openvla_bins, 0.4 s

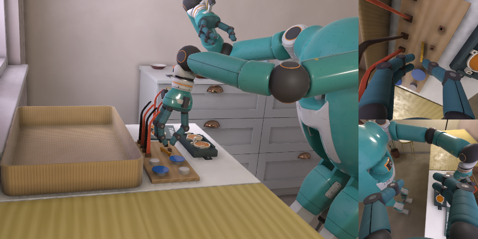R 142 -267 1314, 40 67 -63, -89 11 -45, 59, tips 0 -39 145, 12 38 146, -12 38 146. L -31 56 1139, -25 96 15, 80 12 58, 15, tips 0 17 146, 12 -15 146, -12 -16 146. Base. Camera 432, 7 -96 -28

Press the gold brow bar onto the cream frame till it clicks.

128 128 128 128 128 128 122 128 128 128 128 128 128 128 128 128 128 136 130 128 128 128 30 128 128 128 128 128 128 128 128 128 128 128 128
